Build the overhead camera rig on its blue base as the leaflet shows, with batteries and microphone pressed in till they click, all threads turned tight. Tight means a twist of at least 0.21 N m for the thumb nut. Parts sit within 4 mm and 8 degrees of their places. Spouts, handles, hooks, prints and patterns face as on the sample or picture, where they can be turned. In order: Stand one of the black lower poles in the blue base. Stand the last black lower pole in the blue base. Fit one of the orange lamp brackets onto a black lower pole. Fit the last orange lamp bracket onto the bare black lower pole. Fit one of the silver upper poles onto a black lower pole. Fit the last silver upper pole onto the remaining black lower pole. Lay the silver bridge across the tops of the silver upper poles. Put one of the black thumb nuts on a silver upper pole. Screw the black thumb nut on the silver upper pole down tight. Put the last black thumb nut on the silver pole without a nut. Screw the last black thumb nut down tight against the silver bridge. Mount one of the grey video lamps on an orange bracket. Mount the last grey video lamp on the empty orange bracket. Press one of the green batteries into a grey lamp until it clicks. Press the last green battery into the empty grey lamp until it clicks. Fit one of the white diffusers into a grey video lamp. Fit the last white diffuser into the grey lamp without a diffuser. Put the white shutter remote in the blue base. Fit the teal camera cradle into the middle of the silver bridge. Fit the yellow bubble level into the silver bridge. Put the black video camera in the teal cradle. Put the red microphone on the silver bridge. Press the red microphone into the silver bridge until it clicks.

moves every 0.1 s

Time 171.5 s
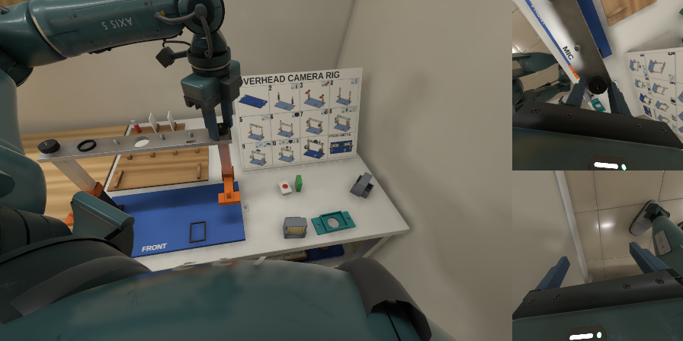C549 R588730216500600500403500476110e599602206 L480574341501600500540500592040e407528324 E526549

L500500500499466500500
hold
hold
hold
hold
L500500500500523500500
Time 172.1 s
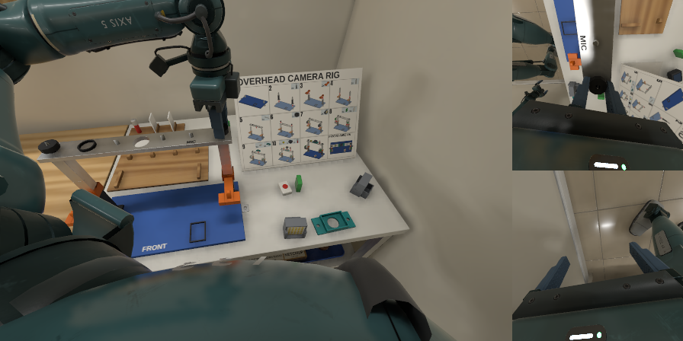C549 R588731216500600500403500476110e599602206 L480575341501600500511500599029e407527323 E526549

L500500500500545500500
L500500500500553500500
L500500500500554500500
L500500500501554500500e500501500
L500500500501553500500
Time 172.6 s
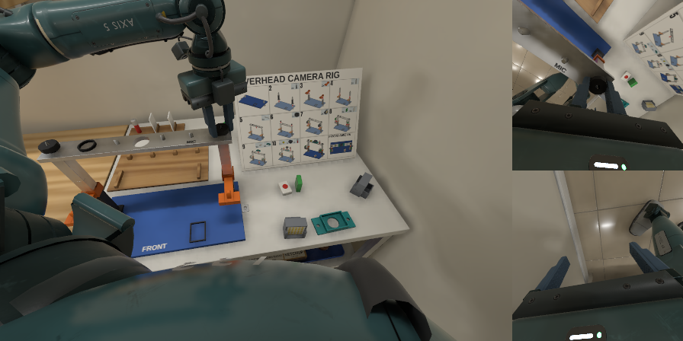C549 R588731215500600500403500476110e599602206 L480575341500600500587500549029e407529324 E526549

L500500500501554500500
L500500500500554499500
L500500501500554499500e501500500
L501500500501554499500
L501500500501554499500
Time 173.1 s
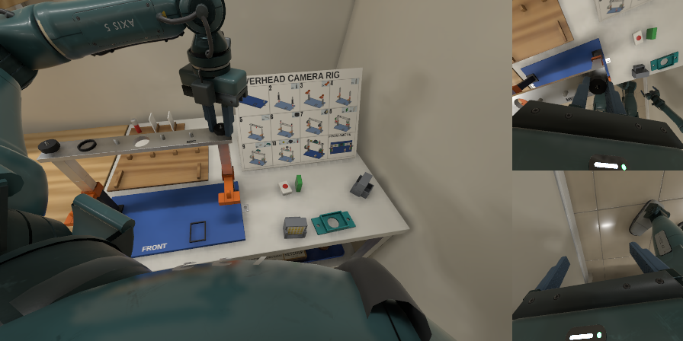C549 R588730216500600500403500476110e599602206 L480575341500600500587500451029e407530324 E526549

L501500500500554499500
L501500500500553499500
L501500500500554499500e498500499
L501500500500554499500
L501500500500554499500
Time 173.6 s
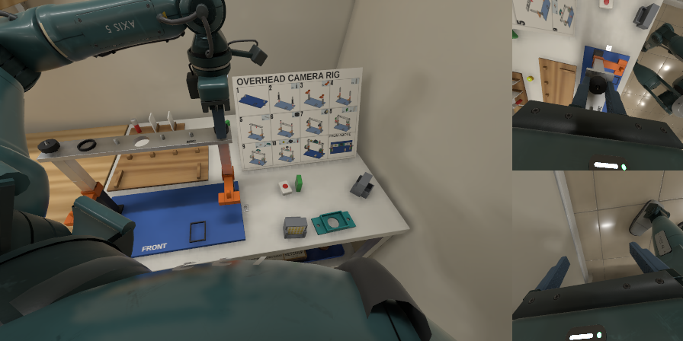C549 R588730216500600500403500476110e599601206 L480574341499600500514500401029e407531325 E526549

L501500500500554499500
L501500500500554499500
L501500500499554499500e498499499
L501500500499552499500
L501500499500543499500
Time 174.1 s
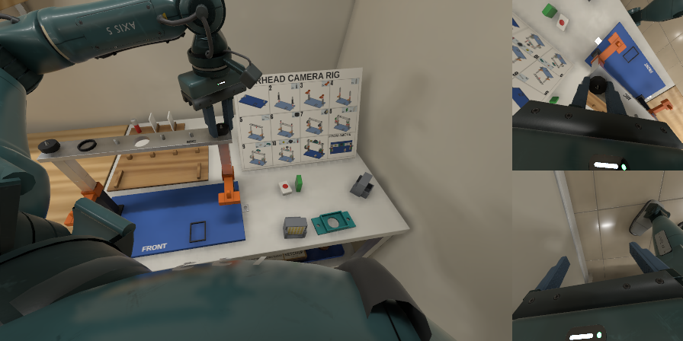C549 R588730216500600500403500476110e599602206 L480575341500600500418500443029e407531325 E526549

L501500499499533499500
L500500499499528499500
L500500499499528500500
L500500499499528500500
L500500500499526500500
